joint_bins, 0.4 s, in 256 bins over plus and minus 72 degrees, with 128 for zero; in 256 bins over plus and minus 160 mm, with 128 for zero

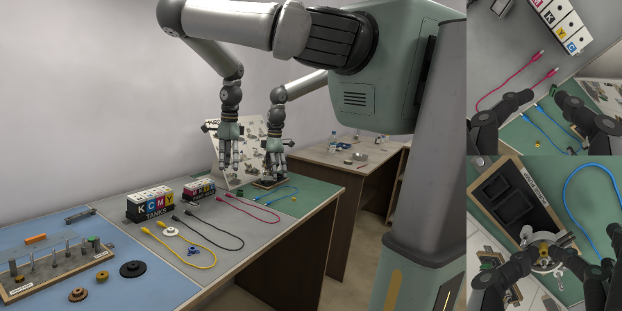R joints 90 11 -118 83 -62 5 -6, 524 -42 66, -3 1 -100, -98 18 3, 8, tips 0 -14 145, 23 78 145, 0 11 147, -23 78 145. L joints 103 42 -120 115 -66 -1 -45, 464 218 145, 1 0 -100, 90 -43 1, 23, tips 0 21 145, 23 -103 129, 0 -20 147, -23 -102 129. Torso joints 827. Base. Camera -362 702 427, 82 -51 -26, -51 -86 7

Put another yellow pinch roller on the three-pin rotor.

128 128 128 128 128 128 128 20 128 124 129 128 128 128 128 135 130 128 128 128 128 128 128 128 128 128 128 48 128 128 128 128 128 128 128 128 128 128 128 128 128 128 128 128
